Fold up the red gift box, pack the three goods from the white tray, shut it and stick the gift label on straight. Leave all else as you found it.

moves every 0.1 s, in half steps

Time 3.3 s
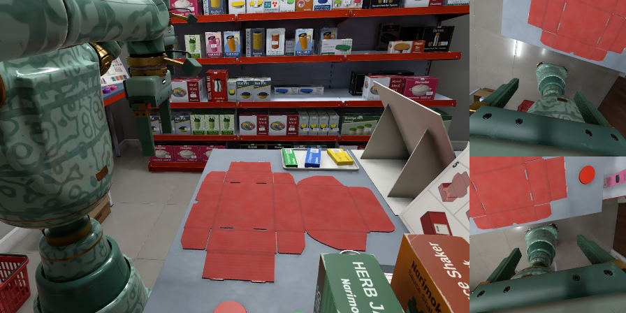C524 R456555380500600500496500400110e431501312 L446535452500600500496500400110e430474521

R492530523501502498460 L525526490
R487564548500502500460 L555552479
R486582562500502500460 L571568475
R485584566500502500460 L573570474498502499500
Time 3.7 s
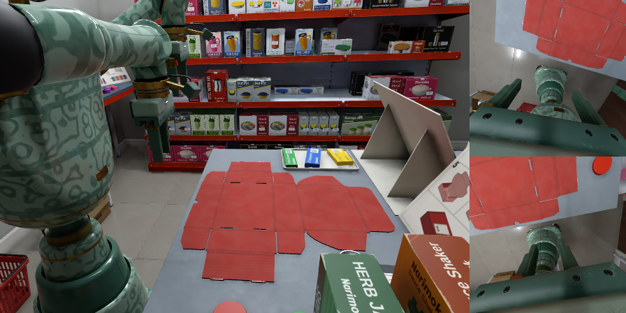C524 R454569390500600500494500400028e437507318 L458547448499600501495501400100e438479516

R481584565500504500461 L571568475
R479584565501504498500 L571568473
R482586561501502496500 L571570473499502498500
R484588560502502494500 L573572474
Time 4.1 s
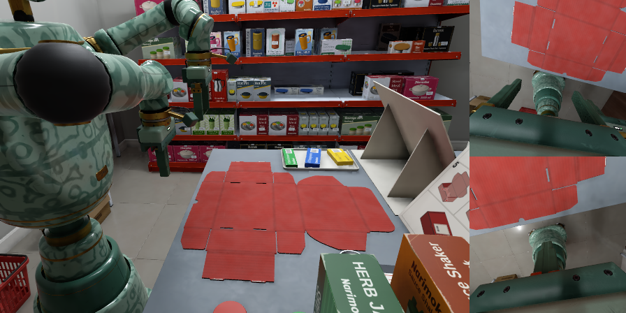C524 R449587403501600499492499400000e446517331 L473562443499600500494500400100e448490509

R489588551500502484500 L571570473
R489588541499502473500e518554557 L571568473
R493580527497502464500e514548556 L572568471499502498500
R496570515498500462500 L572570471
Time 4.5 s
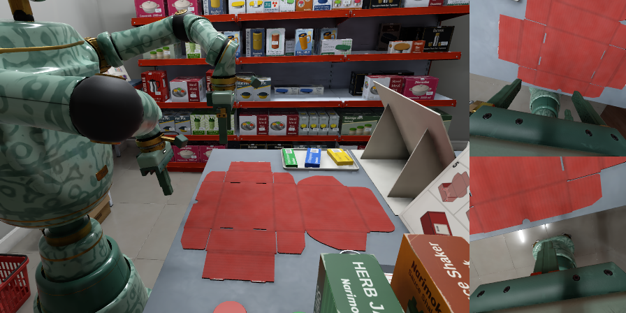C524 R447605411521598498491499400000e451528343 L488577437500600501493501400100e455502499

R498560508498500462500 L572572471
R499550502498500462500e509512560 L571570473
R498530499498500475500e506500547 L567572474499502498500
Re501498519 L562578477
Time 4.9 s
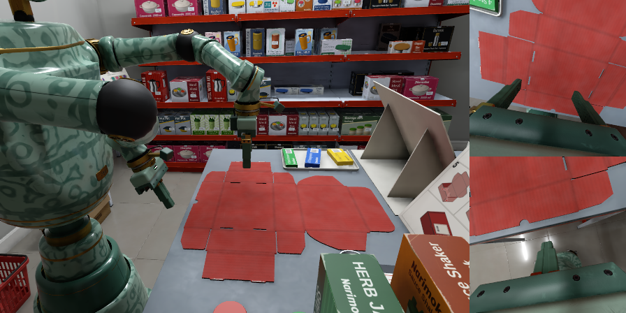C524 R447614412541591496491500400000e452532354 L503592432500600501492501400100e459516487

R500500500501500498500 L551586480
L537592485499500498500
L520578493
L507556498
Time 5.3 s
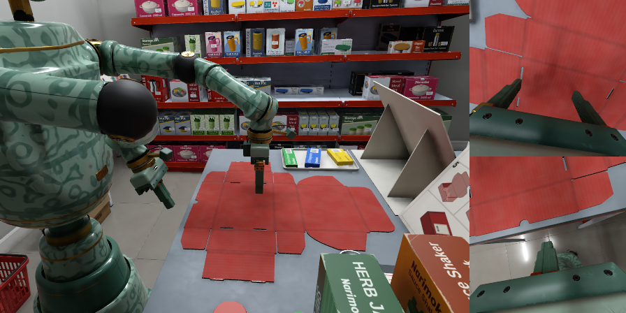C524 R447614412541591497491500400000e452532355 L510609430500600501491500400100e458531475

L501538498499500498500
L498528499
L500520500
L500518500
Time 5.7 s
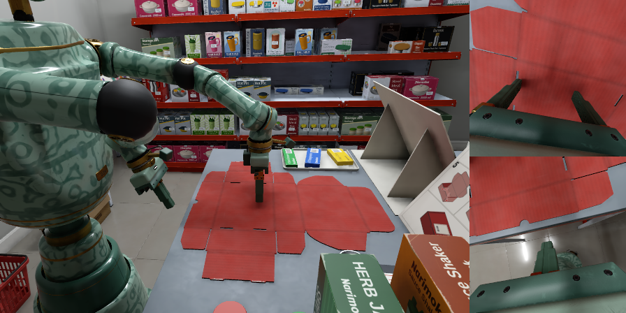C524 R447614412541591497491500400000e452532354 L510615430500600500491500400100e457536473

L500516500
L500514500
L498510499
hold
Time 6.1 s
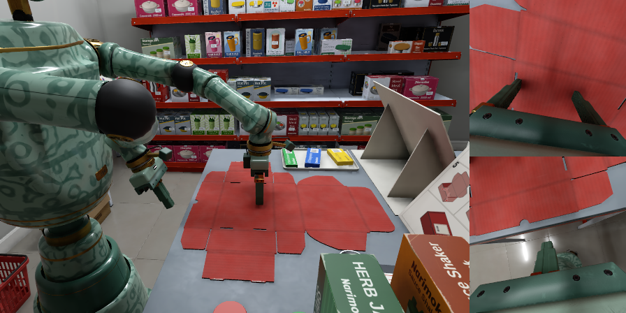C524 R447614412541591497491500400000e452532354 L510617430501600501491501400100e457538472

hold
R496496507
R493494513500502500500e502492523
R495496511e503490521 L487508501
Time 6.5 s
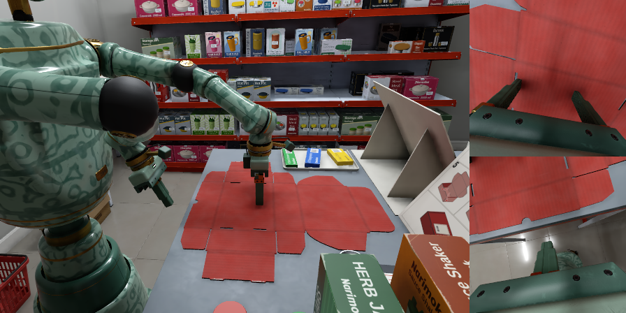C524 R446614414541591496490500401000e453531357 L510617430501600501491501400100e457538472

R499498504 L472508503
L464508503
L462508504498500501500
L464508505e504486530
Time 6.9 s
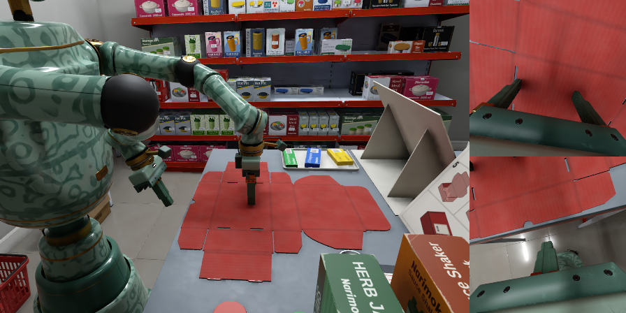C524 R446613414541591496490500401000e453530357 L504617431502600501490501400100e458535478

L464508503
L464508503
L464508503
L474508504
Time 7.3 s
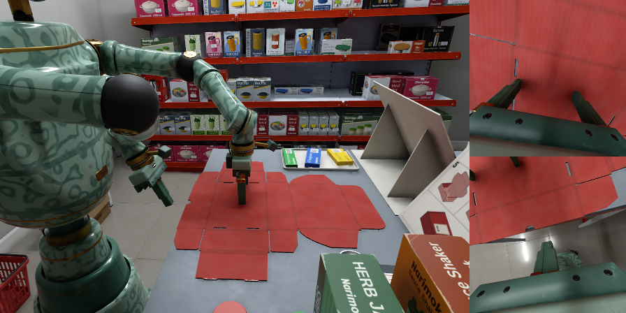C524 R446613414541591496490500401000e453530357 L497617431502600501490501400100e459532483

hold
hold
hold
R499498496500498500500 L494508500498496501500
R500500492500494500500 L492510500498492501500
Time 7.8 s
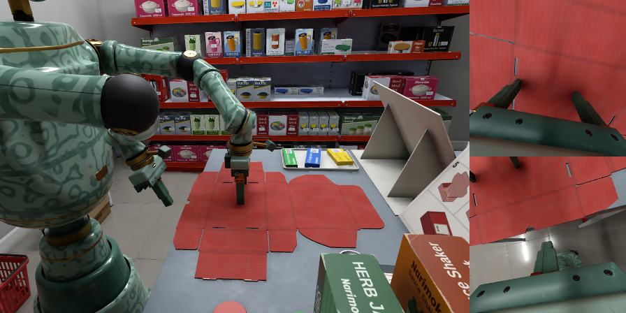C524 R446613413541591496490500400000e453530357 L497617431501600501491501400100e459531484

L483510502
L470510502
R500498500 L462510504
L462510504
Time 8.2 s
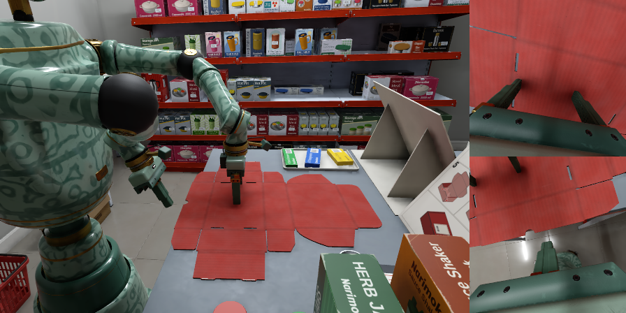C524 R446614413541591497493500400000e453530356 L493617431502600501493501400100e459530486

L475510502
hold
hold
R500476500 L494486500
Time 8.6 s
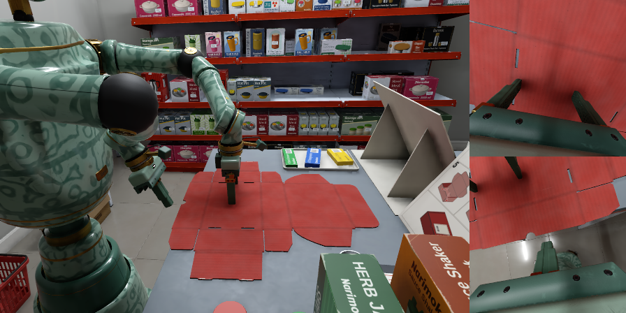C524 R446613412541591497492500400000e453530356 L490617432502600501493501400100e459529487

R498454499499500502500 L496460501
R500454500499500512500 L514440504
R502468501502498523500 L528440503
R504480499502498530500 L537468501500498500500
